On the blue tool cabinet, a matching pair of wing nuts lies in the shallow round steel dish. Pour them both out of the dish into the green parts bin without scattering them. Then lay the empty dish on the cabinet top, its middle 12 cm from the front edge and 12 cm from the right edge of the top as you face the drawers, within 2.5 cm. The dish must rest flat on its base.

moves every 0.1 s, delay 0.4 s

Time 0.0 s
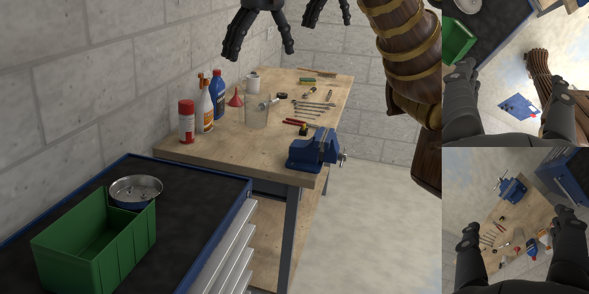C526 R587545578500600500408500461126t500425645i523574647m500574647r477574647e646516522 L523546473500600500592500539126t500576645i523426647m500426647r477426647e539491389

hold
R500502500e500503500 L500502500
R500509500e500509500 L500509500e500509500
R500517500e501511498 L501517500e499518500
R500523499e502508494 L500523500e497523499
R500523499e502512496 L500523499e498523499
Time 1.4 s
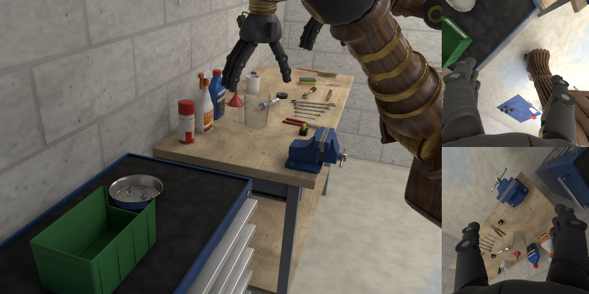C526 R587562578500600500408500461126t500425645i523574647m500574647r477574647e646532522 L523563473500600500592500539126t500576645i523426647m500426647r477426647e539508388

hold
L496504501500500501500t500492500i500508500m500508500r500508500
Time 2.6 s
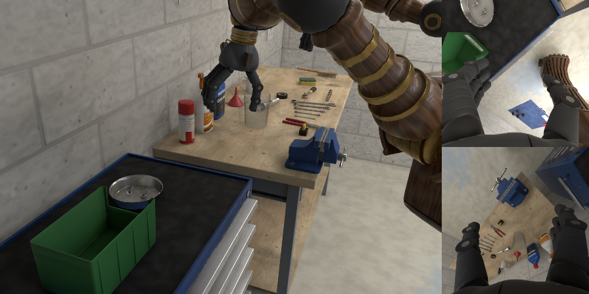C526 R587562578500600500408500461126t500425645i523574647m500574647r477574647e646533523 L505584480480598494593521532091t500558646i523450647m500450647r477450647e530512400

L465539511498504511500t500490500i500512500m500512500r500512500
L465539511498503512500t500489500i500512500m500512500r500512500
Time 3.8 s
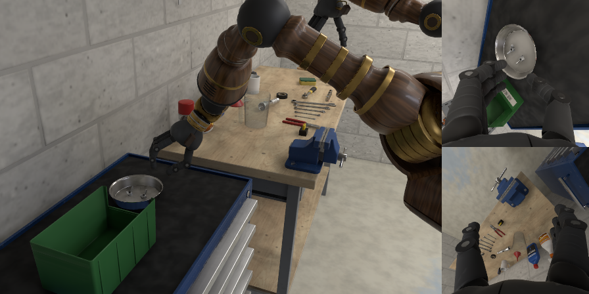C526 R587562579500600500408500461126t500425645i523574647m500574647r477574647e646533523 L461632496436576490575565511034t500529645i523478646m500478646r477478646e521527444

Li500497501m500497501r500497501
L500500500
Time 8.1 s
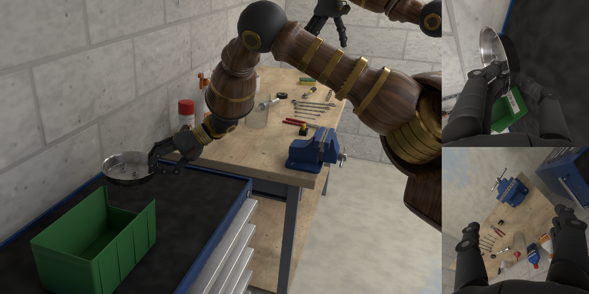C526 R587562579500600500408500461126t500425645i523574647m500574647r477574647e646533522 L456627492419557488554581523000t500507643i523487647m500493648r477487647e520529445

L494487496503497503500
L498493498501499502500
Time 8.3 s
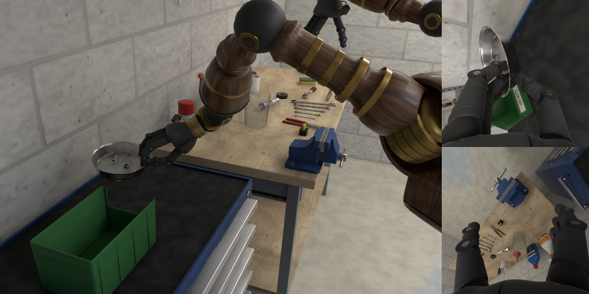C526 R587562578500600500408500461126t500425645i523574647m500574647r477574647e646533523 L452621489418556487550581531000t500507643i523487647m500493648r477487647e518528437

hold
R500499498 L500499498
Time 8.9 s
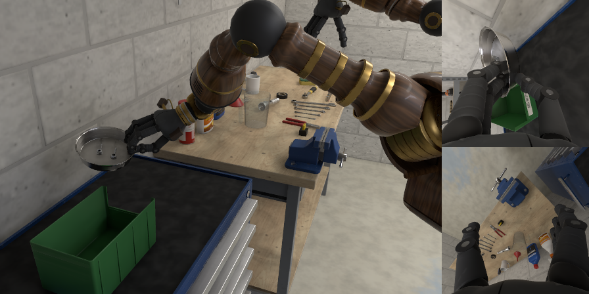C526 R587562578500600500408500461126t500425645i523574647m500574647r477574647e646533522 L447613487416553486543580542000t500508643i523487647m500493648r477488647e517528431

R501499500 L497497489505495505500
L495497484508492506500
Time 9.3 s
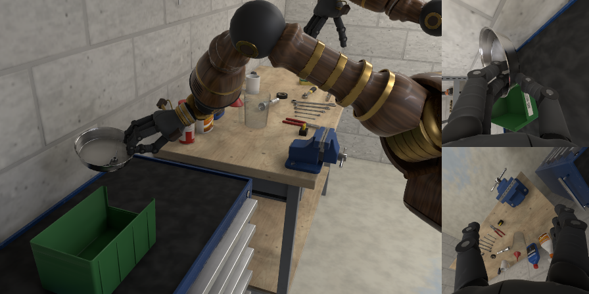C526 R587562578500600500408500461126t500425645i523574647m500574647r477574647e646533522 L446613486416552485542580544000t500508643i523487647m500493648r477488646e517529430

L492497477511489510500
L491496476511489511500t500483492i500514493r500511495
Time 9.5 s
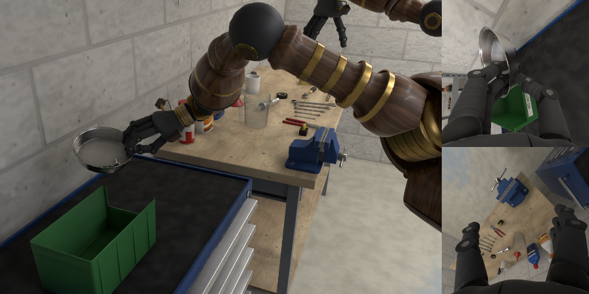C526 R587562578500600500408500461126t500425645i523574647m500574647r477574647e645534523 L445613483415550484537579550000t500508643i523487647m500493648r477488646e516531427

L490496476511489511500
R502500499e502489495 L490497476510489511500
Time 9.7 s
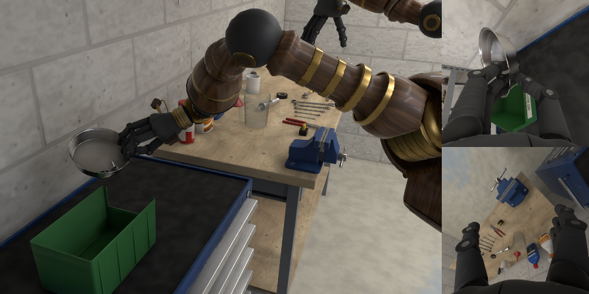C526 R587562578500600500408500461126t500425645i523574647m500574647r477574647e645534523 L442612477413546481527574561000t500508643i523487647m500493648r477488646e514534422

Re502489495 L491496475509490513500
Re499503501 L491495476509491514500
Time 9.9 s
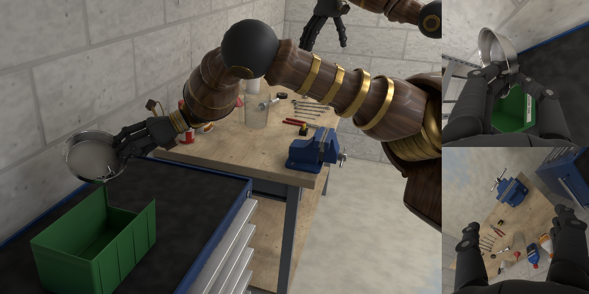C526 R587562578500600500408500461126t500425645i523574647m500574647r477574647e645534523 L440612472412542478516570570000t500508643i523487647m500493648r477488646e512538417

R500500500e498507503 L492495480509492514500
R500501501e500503500 L493495486508493514500
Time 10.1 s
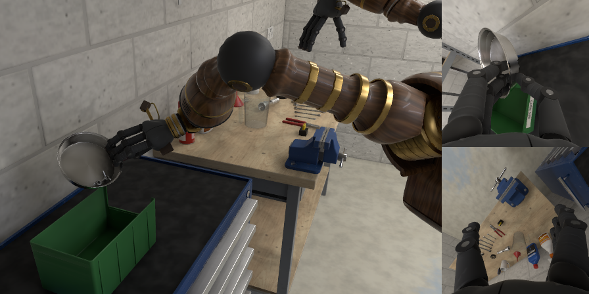C526 R587563579500600500408500461126t500425645i523574647m500574647r477574647e646532522 L438611468411539475507566575000t500508643i523487647m500493648r477489646e511542414

L495492490508495515500
L497489491507496517500t500483492i500515493r500508497
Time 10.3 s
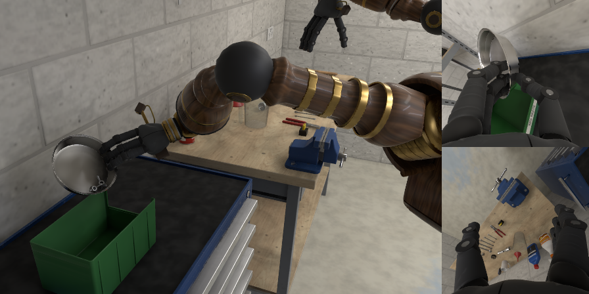C526 R588562578500600500408500462126t500425645i523574647m500574647r477574647e646533522 L436610463410532471496559580000t500508644i523487647m500494648r477489646e510545411

L499489491506497518500
L500489492505498518500
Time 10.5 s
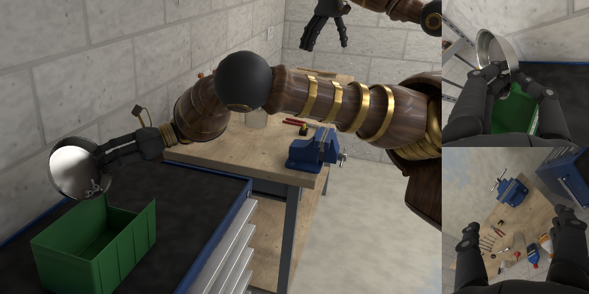C526 R587562578500600500408500461126t500425645i523574647m500574647r477574647e646533522 L433610458409526468485552584000t500508644i523487647m500494648r477490645e510548409

R502499500 L500492494504498517500
L499494495503498517500
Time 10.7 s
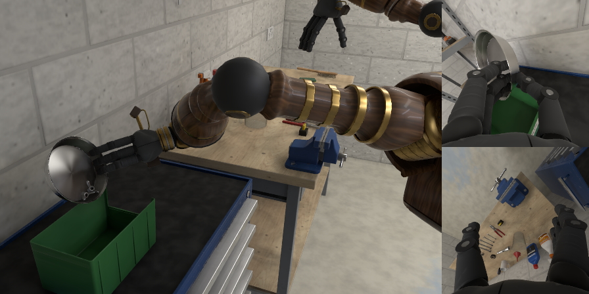C526 R587563578500600500408500461126t500425645i523574647m500574647r477574647e646533522 L432608457408518466477544587000t500508644i523486647m500494647r477490645e510549409

R500500501 L501495497501499516500t500482491m500516492r500505498
L503496498500499516500
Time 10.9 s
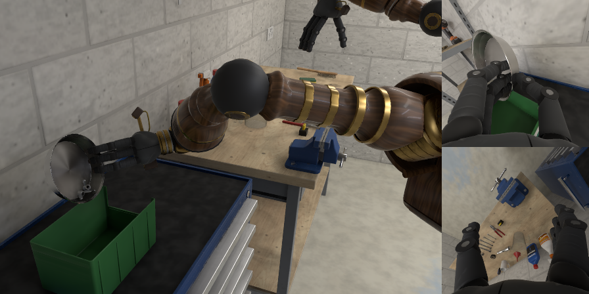C526 R587562578500600500408500461126t500425645i523574647m500574647r477574647e646531522 L431605454407504465468533589000t500509644i523487647m500494647r477491645e509550411

L503496497499498516500
L502496497498498515500
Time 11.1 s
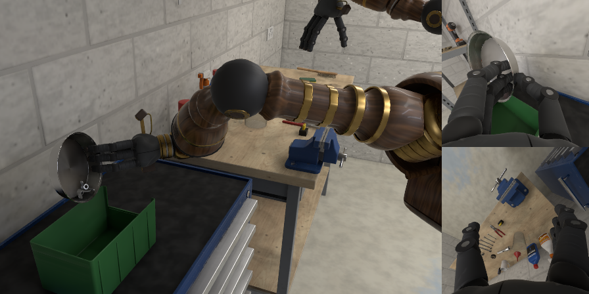C526 R588562578500600500408500461126t500425645i523574647m500574647r477574647e646531522 L431604453407497464464528589000t500509644i523487647m500494647r477492644e509549416

L502497497497499514500
L502497497497499512500
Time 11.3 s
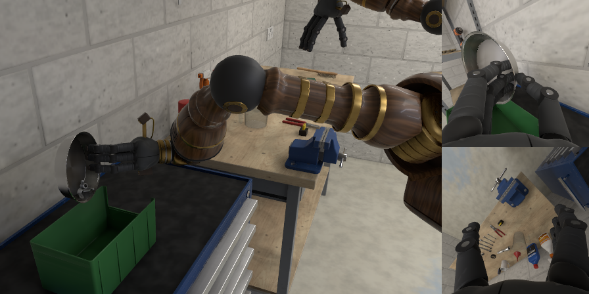C526 R587562578500600500408500461126t500425645i523574647m500574647r477574647e646532522 L431603453409483463460520589000t500509644i523487646m500495647r477492644e509549421

L501497498498499508500r500503499
L501498499498499504500
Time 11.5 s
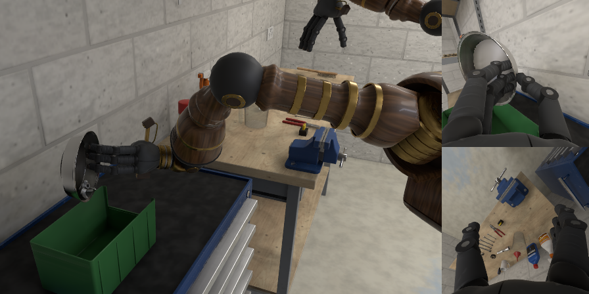C526 R587562578500600500408500461126t500425645i523574647m500574647r477574647e646532522 L432602452412472461456515589000t500509644i523487646m500495647r477492644e509550428

hold
hold
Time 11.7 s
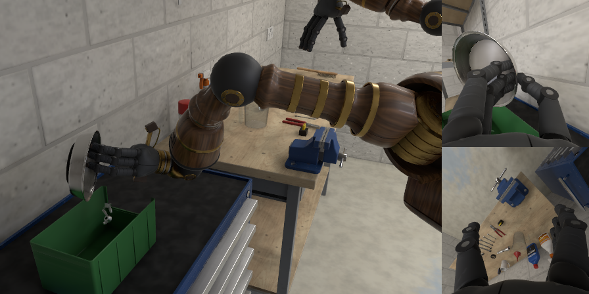C526 R587562578500600500408500461126t500425645i523574647m500574647r477574647e646532522 L432601451415465462455513588000t500509645i523488646m500495647r477492644e509552433

hold
hold
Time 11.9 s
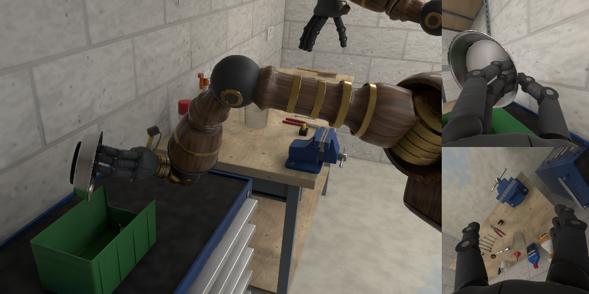C526 R587562578500600500408500461126t500425645i523574647m500574647r477574647e646532522 L432601451417460461454512588000t500510645i523488646m500495647r477492644e509553435

hold
hold
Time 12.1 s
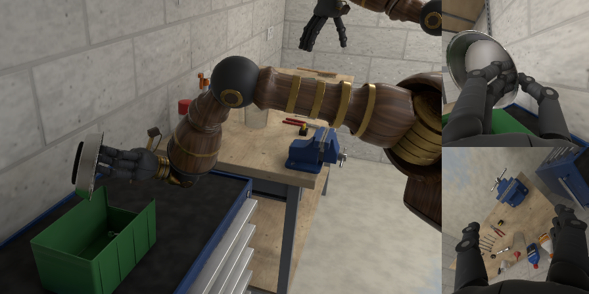C526 R587562578500600500408500461126t500425645i523574647m500574647r477574647e646532522 L432601451417460461453512588000t500510645i523488646m500495647r477492644e509553435

L504499503500501498500
L509499507500502496500
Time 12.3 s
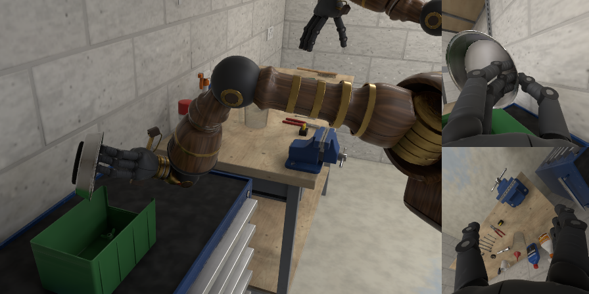C526 R587562578500600500408500461126t500425645i523574647m500574647r477574647e646532522 L432601451417460461453512588000t500510645i523488646m500495647r477492644e509553435

L516500516501504493500
L522502524501506490500t500480490r500502500
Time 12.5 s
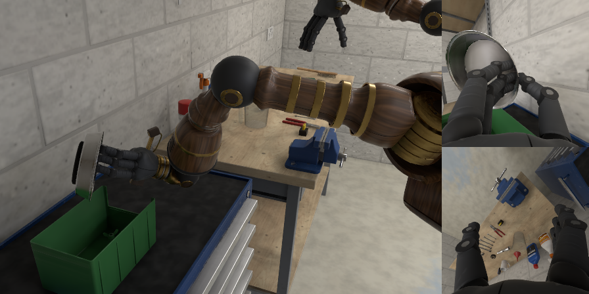C526 R587562578500600500408500461126t500425645i523574647m500574647r477574647e646532522 L432601451417460461453512588000t500510645i523488646m500495647r477492644e509553435

L527503529500508487500
L530503531500509485500
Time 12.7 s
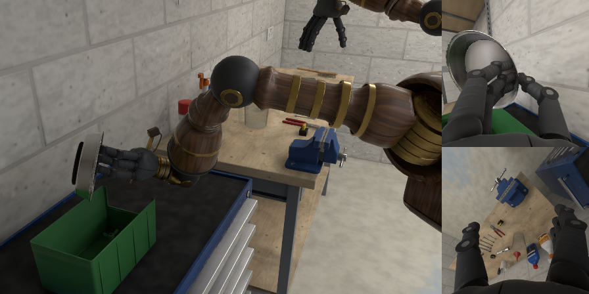C526 R587562578500600500408500461126t500425645i523574647m500574647r477574647e646532522 L433601452416462462454512588000t500510645i523488646m500495647r477492644e509552434

L530504528499509484500
L529506524496509485500
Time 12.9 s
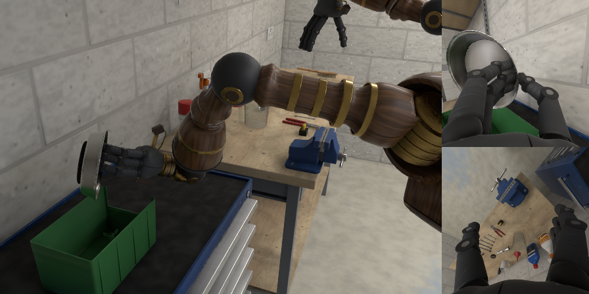C526 R587562578500600500408500461126t500425645i523574647m500574647r477574647e646532522 L437602456412468464458514590000t500510645i523488646m500495647r477492644e510549433

R500499499 L527508519495509485500
L526509516494509486500
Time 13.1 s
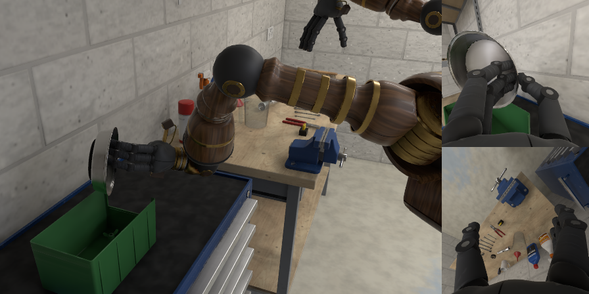C526 R587562579500600500408500461126t500425645i523574647m500574647r477574647e646532522 L444603463407478470466518592000t500509645i523488646m500495647r477492645e511544432

L525510515492509487500
L524510514491510487500
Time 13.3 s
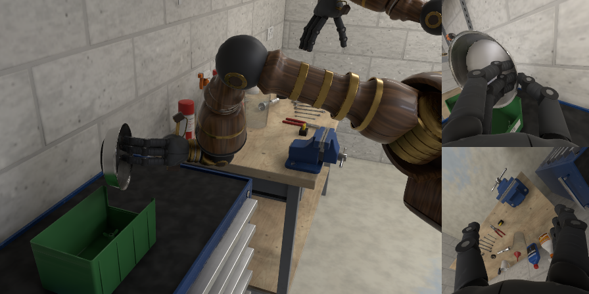C526 R588562578500600500408500461126t500425645i523574647m500574647r477574647e646532522 L452605470403492479478525594000t500509645i523488646m500495647r477492645e512541432

L522509513490510488500
L521509512489510489500
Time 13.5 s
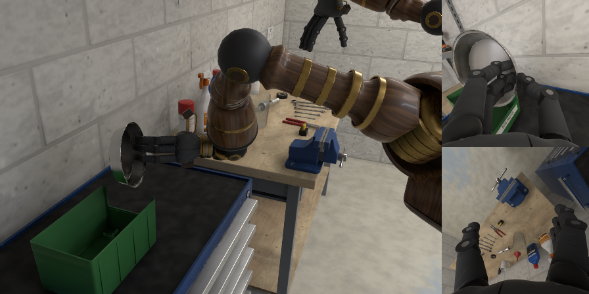C526 R587562578500600500408500461126t500425645i523574647m500574647r477574647e646533522 L456607473401500485485530594000t500509645i523488646m500495647r477491645e512539429

L520509512489511490500
L519510512488511491500
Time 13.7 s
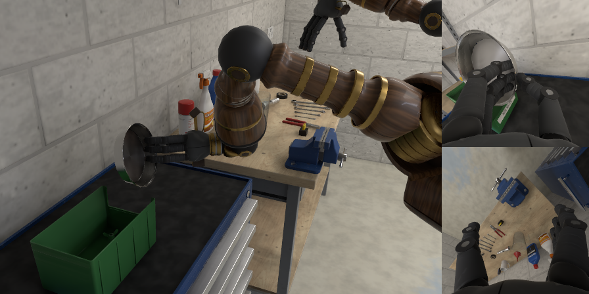C526 R587562578500600500408500461126t500425645i523574647m500574647r477574647e646533522 L463611477401511494498539592000t500509645i523488646m500495647r477491645e512538427

L518509511487511492500m500516491r500505497
L517509511487511493500
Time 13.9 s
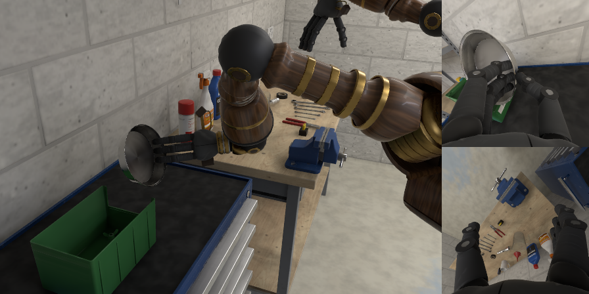C526 R587562578500600500408500461126t500425645i523574647m500574647r477574647e646533522 L467612479402517498506544589000t500509645i523488646m500495647r477491646e513537425

R501499499 L517509510487511494500
L517509510487511495500
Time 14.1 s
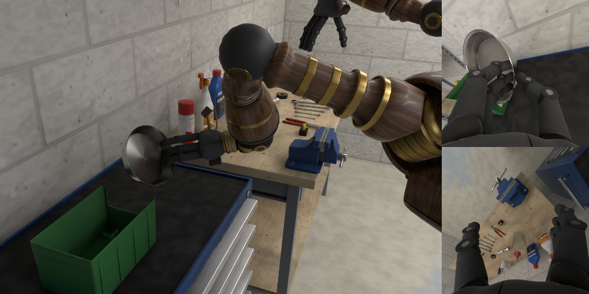C526 R587562578500600500408500461126t500425645i523574647m500574647r477574647e646533523 L472615482403525505517551584000t500509644i523488646m500494647r477490646e513537423

R501500500e500501500 L516511509486511495500
R500501501 L516512508486512496500
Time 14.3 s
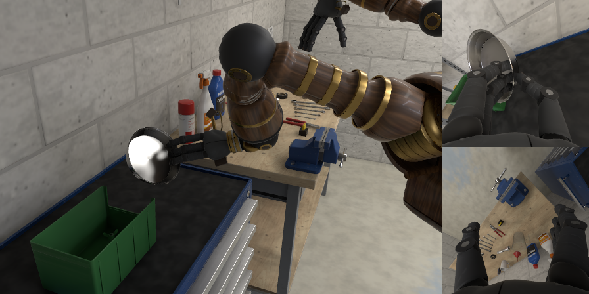C526 R587563579500600500408500461126t500425645i523574647m500574647r477574647e646532522 L475618485406532510528558577000t500508644i523488646m500494647r477490646e513537423

L516512506487512497500t500483491m500517491r500507497
L517513504487512498500
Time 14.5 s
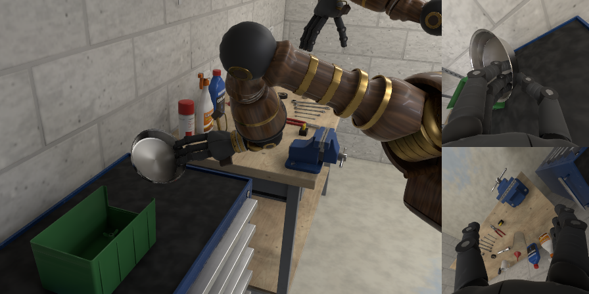C526 R588562578500600500408500461126t500425645i523574647m500574647r477574647e646534523 L480620487408537515537564568000t500508644i523487646m500494647r477490646e514535424

L518513505486512498500
L518513506486513499500
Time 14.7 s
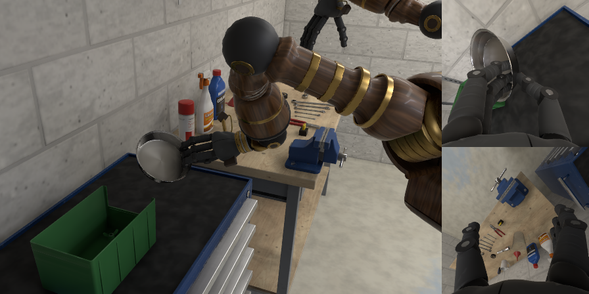C526 R588562578500600500408500461126t500425645i523574647m500574647r477574647e646534523 L483623489411542518544569557000t500508644i523487646m500494647r477489646e514535425

L517513506487513500500
L516513506487512500500
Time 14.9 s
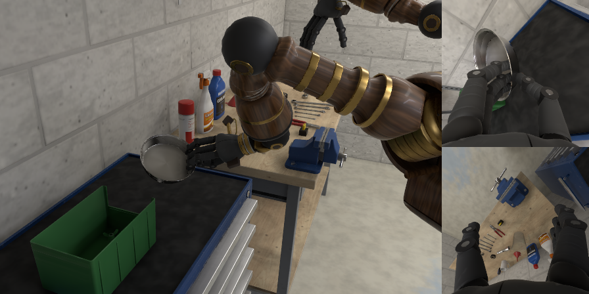C526 R587562578500600500408500461126t500425645i523574647m500574647r477574647e645534523 L487626490414546522551574545000t500508644i523487646m500494647r477489646e514534427

L515513506487512500500
L516513506487513501500
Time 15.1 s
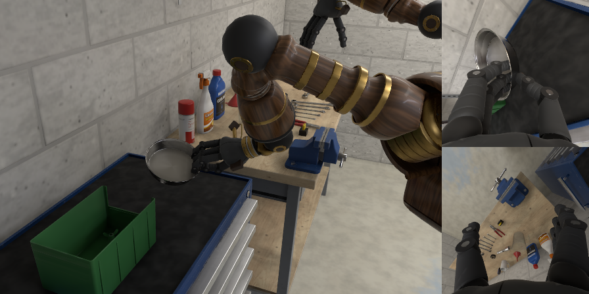C526 R587562578500600500408500461126t500425645i523574647m500574647r477574647e646534523 L491629491417549525555577532000t500508644i523487646m500494647r477489646e515533431

L516513506487513501500
R501499500 L514513506487512501500t500484492m500518491r500509496
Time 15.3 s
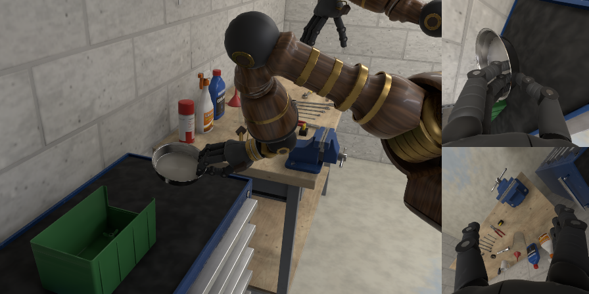C526 R587562578500600500408500461126t500425645i523574647m500574647r477574647e646532522 L494633493419552528558580518000t500508644i523487646m500494647r477488646e516532435

L512512505489510501500
L510511504491508499500
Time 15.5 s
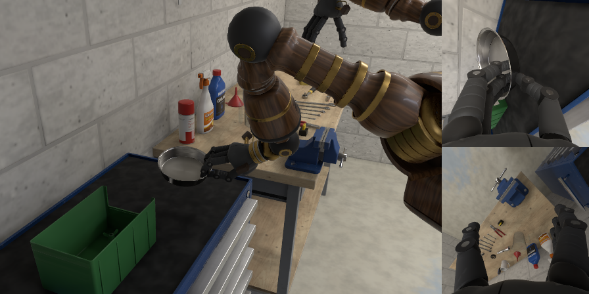C526 R587562578500600500408500461126t500425645i523574647m500574647r477574647e646532522 L498636494422555530559581504000t500508644i523488646m500494647r477488646e518531441

L506510502494505497500
L502508500496503496500
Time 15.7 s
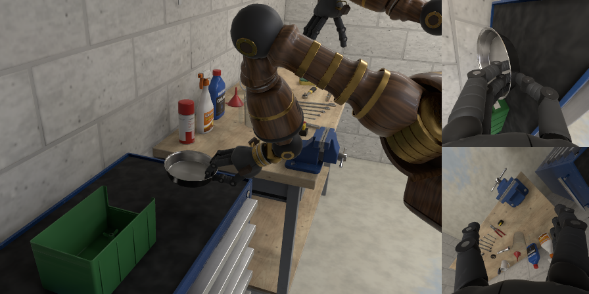C526 R587562578500600500408500461126t500425645i523574647m500574647r477574647e646533522 L502640496425558532557581486000t500508644i523488646m500494647r477488646e520530447

L500507499497501494500
L500507500497500494500
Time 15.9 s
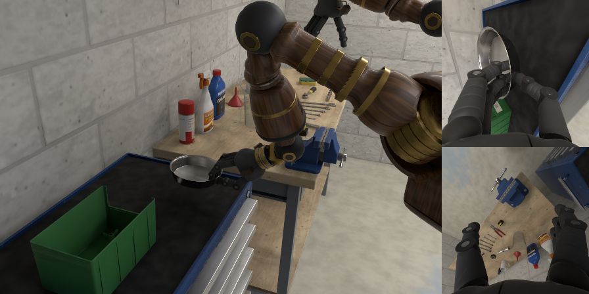C526 R587562579500600500408500461126t500425645i523574647m500574647r477574647e646533523 L504643497428561533556579477000t500508644i523488646m500494647r477488646e522530451

L501507500497500494500r500511495
L501507500497500494500
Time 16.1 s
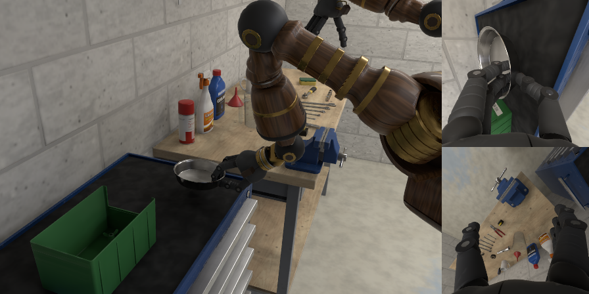C526 R587562579500600500408500461126t500425645i523574647m500574647r477574647e646533523 L505645497430563532558577473000t500508644i523488646m500494647r477488647e521530451

L500506500498500494500
L500504500499500495500
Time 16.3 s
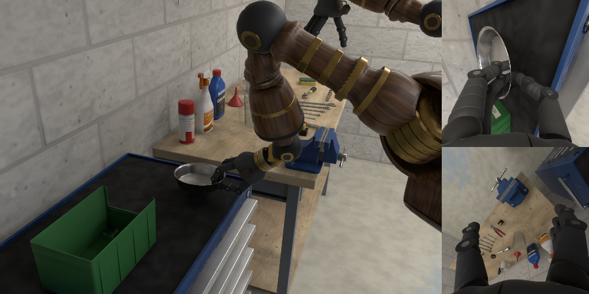C526 R587562578500600500408500461126t500425645i523574647m500574647r477574647e646533523 L505648497434569530562573471000t500508644i523488646m500494647r477488647e521530450

L500503500499500497500
L500502500
